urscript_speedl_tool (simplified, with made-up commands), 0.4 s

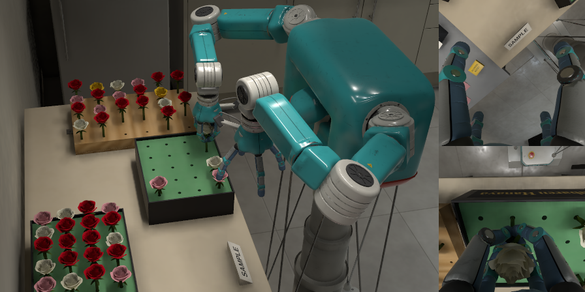R -1 1175 1574, 0 100 -1, -54 -1 -84, 1, tips 0 -6 123, 7 0 123, 0 9 124, -8 0 124. L 101 954 1155, 0 100 0, -26 0 96, 126, tips 0 73 123, 73 0 123, 0 -73 123, -73 0 123. Base. Camera 1259, 2 61 79, 100 -3 0

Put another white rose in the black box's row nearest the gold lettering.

right: speedl(in_tool([0.006, -0.004, 0.064, 0.00, 0.00, 0.00]), a=5)
right: rq_move(255)
right: set_thumb([-0.003, 0.010, -0.007])
right: set_index([-0.013, 0.000, -0.010])
right: set_middle([0.000, -0.013, -0.012])
right: set_ring([0.013, 0.000, -0.010])
left: speedl(in_tool([0.000, 0.000, 0.000, 0.00, 0.00, 0.00]), a=5)
left: rq_move(0)
left: set_thumb([0.000, 0.000, 0.000])
left: set_index([0.000, 0.000, 0.000])
left: set_middle([0.000, 0.000, 0.000])
left: set_ring([0.000, 0.000, 0.000])
set_base([0.000, 0.000, 0.000])
